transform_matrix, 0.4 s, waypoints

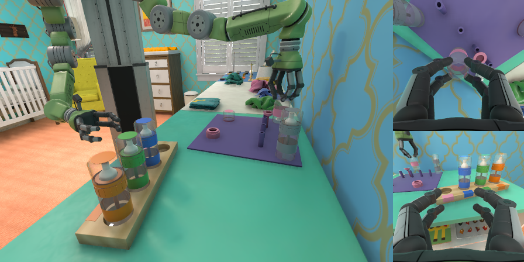R 449 82 96, 51 85 -14, 86 -51 0, 61, tips 19 -39 147, 18 38 146, -18 38 147, -18 -39 147. L 396 691 154, 1 1 -100, -95 -31 -1, 20, tips 19 17 146, 18 -18 146, -18 -20 146, -18 19 146. Base. Camera 1030 344 322, -91 5 -40, 7 100 -5
right matrix: 0.074 0.859 0.507 0.449 0.117 -0.512 0.851 0.082 0.990 -0.004 -0.139 0.096; gripper: 0.061; thumb: 0.019 -0.039 0.147; index: 0.018 0.038 0.146; middle: -0.018 0.038 0.147; ring: -0.018 -0.039 0.147
left matrix: 0.309 -0.951 0.007 0.396 -0.951 -0.309 0.007 0.691 -0.005 -0.009 -1.000 0.154; gripper: 0.020; thumb: 0.019 0.017 0.146; index: 0.018 -0.018 0.146; middle: -0.018 -0.020 0.146; ring: -0.018 0.019 0.146
base: 0.000 0.000 0.000

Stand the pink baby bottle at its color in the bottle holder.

right matrix: 0.074 0.859 0.506 0.449 0.117 -0.512 0.851 0.082 0.990 -0.004 -0.139 0.096; index: 0.018 0.039 0.146; ring: -0.018 -0.040 0.147
left matrix: 0.348 -0.938 0.002 0.412 -0.938 -0.348 0.003 0.608 -0.002 -0.003 -1.000 0.175; gripper: 0.004; thumb: 0.019 0.007 0.142; index: 0.018 -0.003 0.141; middle: -0.018 -0.006 0.141; ring: -0.018 0.005 0.140
